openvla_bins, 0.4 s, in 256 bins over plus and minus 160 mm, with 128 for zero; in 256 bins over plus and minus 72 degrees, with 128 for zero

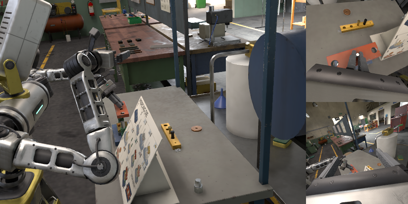R -142 -164 1072, 33 -31 89, 94 8 -32, 110. L -154 12 1487, 69 72 6, -31 38 -87, 8. Base. Camera 703, -9 -93 -37

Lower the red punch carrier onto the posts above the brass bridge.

128 128 128 128 128 128 255 126 137 129 128 129 128 1 128 128 128
